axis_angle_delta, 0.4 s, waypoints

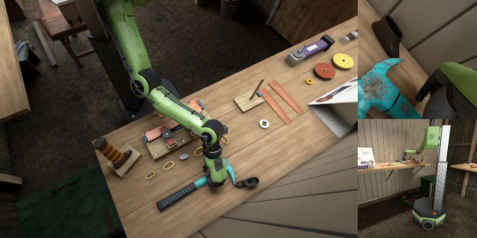R 545 -589 850, -21 -21 -95, 72 -70 0, 30, tips 15 15 124, 15 78 125, 7 44 73, -10 40 66. Base. Camera 466 -736 1623, -12 41 -90, 96 27 -1

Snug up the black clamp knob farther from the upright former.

position: -3.9 3.1 14.7; rotation: -0.69 0.72 0.01 8.5; gripper: 3.1; thumb: 0.0 0.0 0.0; middle: 0.0 0.0 0.1; ring: 0.0 0.1 -0.1
base: 0.0 0.0 0.0
